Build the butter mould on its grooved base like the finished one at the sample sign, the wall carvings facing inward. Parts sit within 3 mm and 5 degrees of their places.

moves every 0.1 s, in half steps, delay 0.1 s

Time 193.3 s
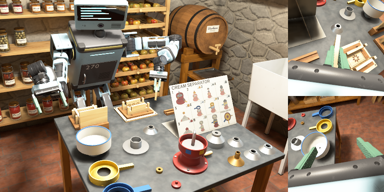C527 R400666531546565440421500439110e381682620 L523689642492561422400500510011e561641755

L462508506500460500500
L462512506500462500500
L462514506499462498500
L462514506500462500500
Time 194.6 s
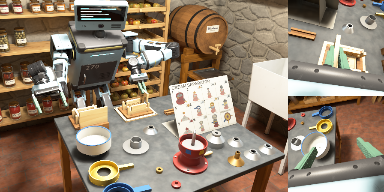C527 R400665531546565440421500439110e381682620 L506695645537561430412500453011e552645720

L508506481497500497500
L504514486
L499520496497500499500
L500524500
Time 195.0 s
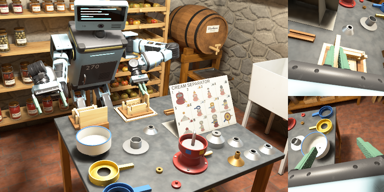C527 R400665531546565440421500439110e381682620 L507696643538559429412501453011e552647719

L500526500497500499500
L500526500e499510496
L500522500
L500520500
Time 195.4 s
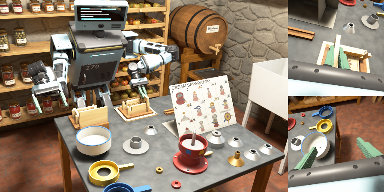C527 R400665531546565440421500439110e381682620 L507702643539558428412501453011e552650718

L501520502
L500518500
L502518499
L500516500
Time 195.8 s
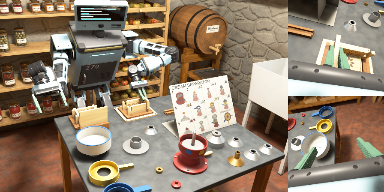C527 R400665531546565440421500439110e381682620 L507706643538558428412500453011e551653718

L500510500
L500504500
L500502500
hold
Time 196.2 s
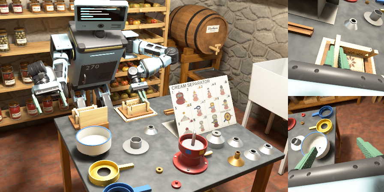C527 R400665531546565440421500439110e381682620 L507708643538558428412501453011e551654717

hold
L498502501
L499504503
L501506502
L500508500
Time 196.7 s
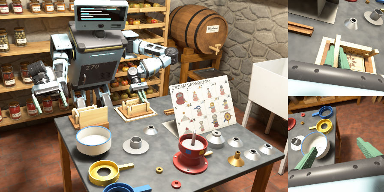C527 R400665531546565440421500439110e381682620 L507709643538558428412501453011e551655717

L500510500502500499500
L500508500503500501500
L500510500505500503500
L499506498
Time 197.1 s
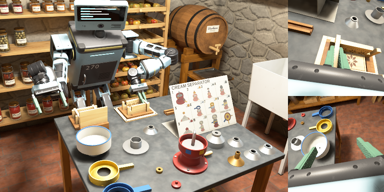C527 R400665531546565440421500439110e381682620 L507711643538559429412501453011e551656717

L500504500
L500502500
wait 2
L500502500501500502529
hold
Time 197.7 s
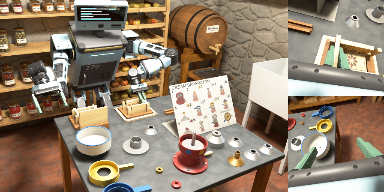C527 R400665531546565440421500439110e381682620 L507711643538559429412501453011e551656717

hold
hold
hold
hold
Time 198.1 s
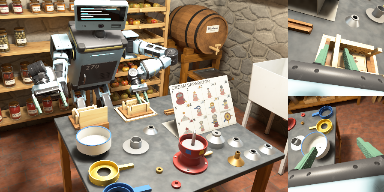C527 R400665531546565440421500439110e381682620 L507712643538560429412500453040e551656717

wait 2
L500474500e499476498
L503450501500498500500
L519440508500488500500
L538446519502476499500
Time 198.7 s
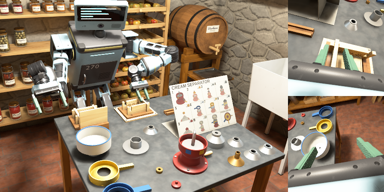C527 R400665531546565440421500439110e381682620 L507705643539560430412500452040e551652718

L552458523502468499500
L555474527500464500500e502486508
L557482528500462500500e502490508
L559484527500460500500e505494509
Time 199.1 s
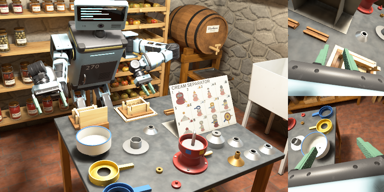C527 R400665531546565440421500439110e381682620 L518697648554560441427500432040e553648720

L559486527500460500500e502486506
L557490528500462500500e499474504
L556492530500462500500e497460503
Re500500500 L556494530500462500500e497456503
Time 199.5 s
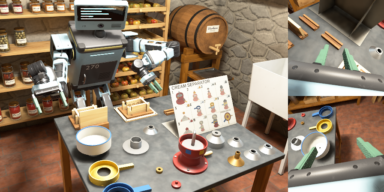C527 R400665531546565440421500439110e381682620 L531694654569560459449500414040e554644722

L558496530502462499500e497466505
L556498530502462499500e497470505
L556500530500462500500e497476505
L554504531500462500500e503492510
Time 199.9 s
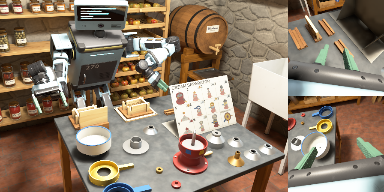C527 R400665531546565440421500439110e381682620 L544693661578560481476500403040e553636724

L554506531500462500500e506502511
L554510531500462500500e502498506
L553510529500462500500e498492501
L551510530500462500500e501498504
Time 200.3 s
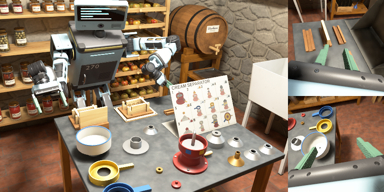C527 R400665531546565440421500439110e381682620 L556695668580560503504500400040e554635725

L551512530500462500500
L551514530500462500500
L546514527501464502500
L539512523500468500500
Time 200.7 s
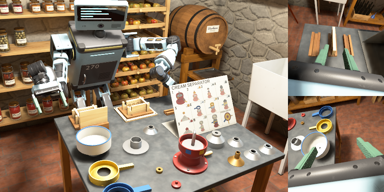C527 R400665531546565440421500439110e381682620 L567698674576560526532500405040e554636726

L531510518500476500500
L521508514500484500500
L511502507
L503500501500498500500
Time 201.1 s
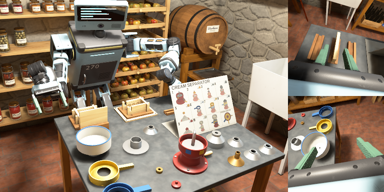C527 R400665531546565440421500439110e381682620 L573699678571560538547500412040e555639727

hold
hold
L514514504
L530528509501502497500
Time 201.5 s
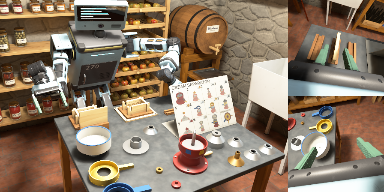C527 R400665531546565440421500439110e381682620 L573700678570560538547500412040e555639727

L542540514
L542542514499502498496
L536540516e505514509
L528532514500500500494e503506510
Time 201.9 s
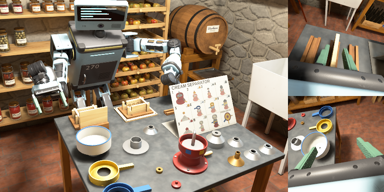C527 R400665531546565440421500439110e381682620 L582708681572559537546500411036e556643729

L519520508
L512512505
hold
hold
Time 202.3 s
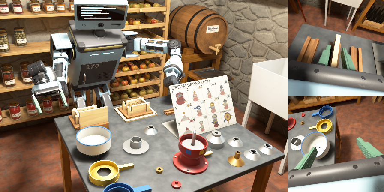C527 R400666531546565440421500439110e381682620 L586712683572559538547500412030e557644730

L500500500499500498470
hold
L500500500
hold
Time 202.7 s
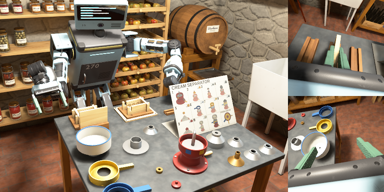C527 R400665531546565440421500439110e381682620 L586712683572558537547499411011e557644730

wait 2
L500474500500502500500
L495448497500504500500
L472434486500514500500
L450434476500524500500
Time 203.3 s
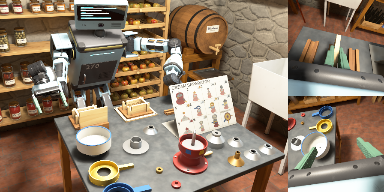C527 R400665531546565440421500439110e381682620 L585707682573559536545499411011e557642732

L437436466500532500500
L429442462500536500500e492462494
L424448459500536500500
L424452459500536500500
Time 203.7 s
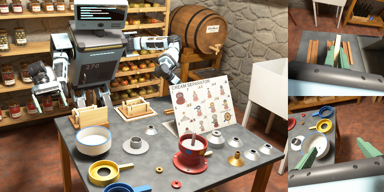C527 R400665531546565440421500439110e381682620 L573693676579559519524499403011e556635733

L422460460501538502500
L420468458501538502500e483474474
L415474458500536500500e481476466
L412480455500538500500e480480464
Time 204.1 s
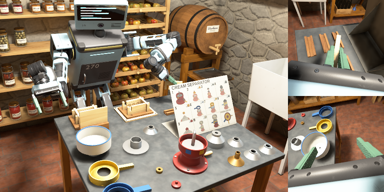C527 R400665531546565440421500439110e381682620 L557685668581559500500500400011e554629729

L410490455500538500500e477482459
L410494455500538500500
L408500454500538500500
L408506454501538502500
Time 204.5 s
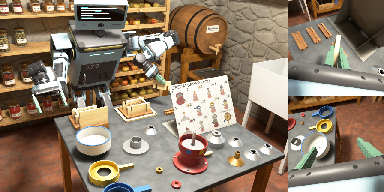C527 R400665531546565440421500439110e381682620 L536681657577559475469500405011e549625720

L408512456501536502500e468494451
L406516456500538500500
L406518456500538500500
L408522456500538500500
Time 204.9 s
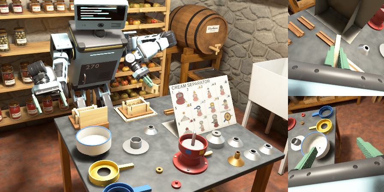C527 R400665531546565440421500439110e381682620 L515684647566559455443500418011e542624709

L408526456498538501500e465510455
L409528458499538503500e461506458
L415526462501534502500
L425526467500530500500
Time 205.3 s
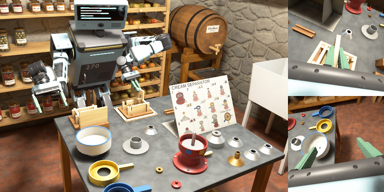C527 R400665531546565440421500439110e381682620 L495689638551560438423500437011e534626699

L442520475500524500500
L461514483501518502500
L481506492
hold
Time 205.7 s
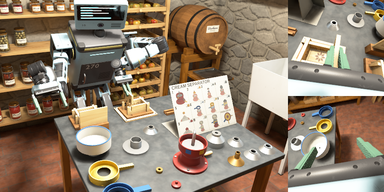C527 R400665531546565440421500439110e381682620 L482694632539560430412500452011e529630693

L500500500
hold
L502502499499500498500
L505506490497500497500
L509512482495500497500
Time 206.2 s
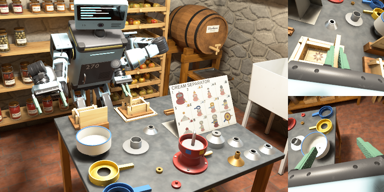C527 R400665531546565440421500439110e381682620 L481694632538560429412500453011e528630693

L506518487e499508496
L503522497497500499500e494506494
L500524500e496512493
L498526501497500499500
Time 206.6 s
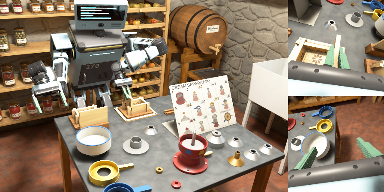C527 R400665531546565440421500439110e381682620 L483698629539558428412500453011e528632692

L500524500
L500524500
L500520500
L500520500
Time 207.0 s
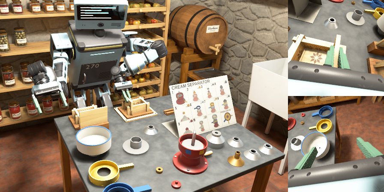C527 R400665531546565440421500439110e381682621 L483703629539556427412500453011e527636690

L500518500
L500518500
L500516500
L500512500
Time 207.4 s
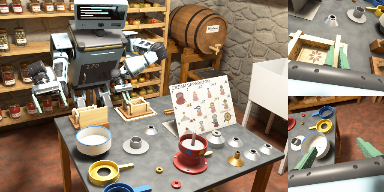C527 R400665531546565440421500439110e381682621 L482707629539556427412500453011e527639690

hold
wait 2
L500500500
L500502500
L500506500
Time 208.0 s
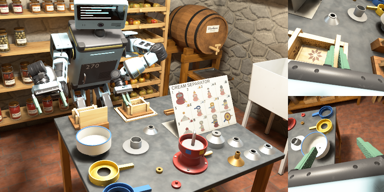C527 R400665531546565440421500439110e381682621 L482709629539557427412500453011e526640689

L500508500e497496497
L500510500502500499500e499498498
L500508500503500501500e500502500
L500510500505500503500
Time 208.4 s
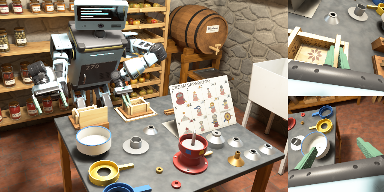C527 R400666531546565440421500439110e381682620 L482710629539556427412500453011e526641689

L500510500
L500504500503500501500
L500502500
hold
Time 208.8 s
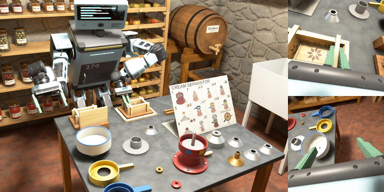C527 R400665531546565440421500439110e381682620 L482712629538559429412500453011e526641689

hold
L500502500500500500529
hold
hold
hold
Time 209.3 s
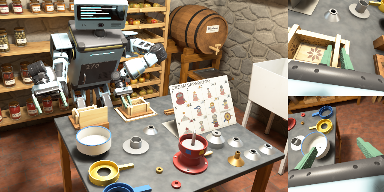C527 R400665531546565440421500439110e381682620 L483712629538559429412500453031e526641689

hold
hold
L500486500
L500462500
L495440510
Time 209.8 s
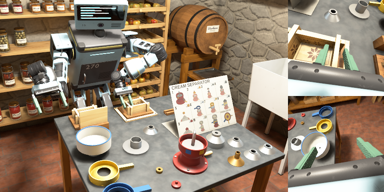C527 R400665531546565440421500439110e381682620 L482711629538559429412500453040e526641689

L485428526e499450511
L474424544
L465426562
L463434568499500498500
